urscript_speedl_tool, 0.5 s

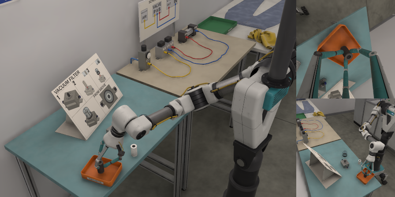R -229 1024 941, -41 91 1, -91 -41 7, 24, tips 0 -14 198, 19 11 199, -17 11 199. Camera 1079, -1 58 81, 100 3 0

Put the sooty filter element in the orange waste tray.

speedl(in_tool([-0.003, -0.004, 0.009, -0.02, 0.00, 0.00]), a=5)
rq_move(242)
set_thumb([0.000, 0.000, 0.000])
set_index([0.000, 0.000, 0.000])
set_middle([0.000, 0.000, 0.000])
